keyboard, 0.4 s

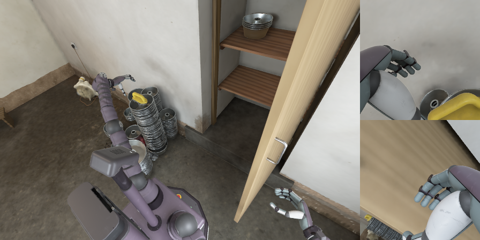R 319 880 309, -80 13 59, 59 -1 81, 54, tips 15 8 139, 21 77 141, 4 77 141, -13 77 136, -28 80 121. L -499 876 1194, 33 89 30, -53 44 -73, 114, tips 15 24 137, 21 -109 141, 4 -109 140, -13 -110 136, -28 -111 118. Camera 1710, -8 73 68, 99 11 0

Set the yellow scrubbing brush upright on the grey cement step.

R> s1 L> d18 f36 w8 x22 thumb 0 -15 2 index 0 16 0 middle 0 16 0 ring 0 16 0 little 0 14 3
